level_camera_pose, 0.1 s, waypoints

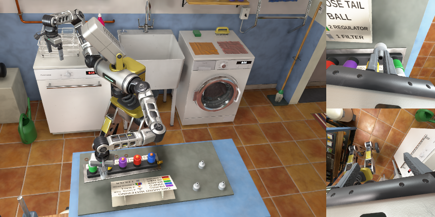R -574 898 1489, 0 100 0, -75 0 66, 110. L -207 1192 867, 0 100 0, -100 0 -1, 13. Base. Camera 1316, 5 65 76, 100 -8 0
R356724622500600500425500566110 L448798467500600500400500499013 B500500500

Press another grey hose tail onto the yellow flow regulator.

L448786479500600500400500498000
